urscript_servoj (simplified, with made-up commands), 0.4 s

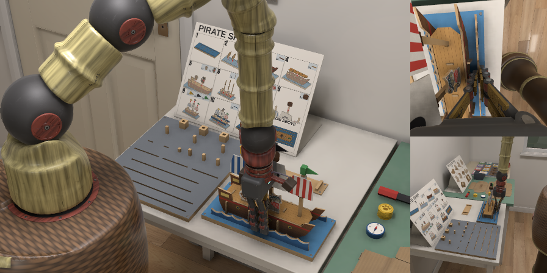R joints 21 51 14 110 -64 1 -58, 484 -179 28, 5 -4 -100, -98 -20 -4, 3. Torso joints 404. Base. Camera -507 -922 1207, 59 55 -59, 67 -74 -2
servoj([0.3668, 0.8956, 0.2468, 1.9279, -1.1253, 0.0166, -1.0181])
rq_move(248)
set_torso([0.404])
set_base([0.000, 0.000, 0.0000])

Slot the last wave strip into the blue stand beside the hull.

servoj([0.3890, 1.1143, -0.0872, 2.0721, -1.1774, -0.0188, -0.9872])
rq_move(255)
set_torso([0.414])
set_base([0.000, 0.000, 0.0004])
